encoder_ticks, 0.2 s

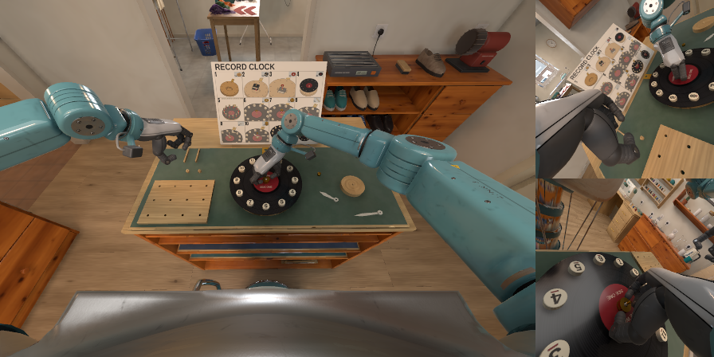R joints 73 10 -86 57 109 -68 -79, 473 4 37, 0 0 -100, -45 89 0, 16, tips 17 25 106, 18 69 108, 6 43 74. L joints 77 68 -76 120 67 -57 27, 466 246 176, 0 0 -100, -87 49 0, 15, tips 17 -26 106, 17 -68 108, 6 -44 74. Torso joints 364. Base. Head 0 55. Camera 122 0 550, 57 0 -82, 0 -100 0
2882,2164,1070,2702,3285,1272,1147,16,17,25,106,18,69,108,6,43,74,2929,2819,1181,3413,2815,1396,2352,15,17,-26,106,17,-68,108,6,-44,74,364,0,0,2048,2047,2673

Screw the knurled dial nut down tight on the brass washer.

2899,2027,1078,2464,3300,1083,860,16,17,26,107,18,69,108,6,43,74,2929,2820,1181,3413,2815,1396,2352,15,17,-26,106,17,-68,108,6,-44,74,364,0,0,2048,2045,2674
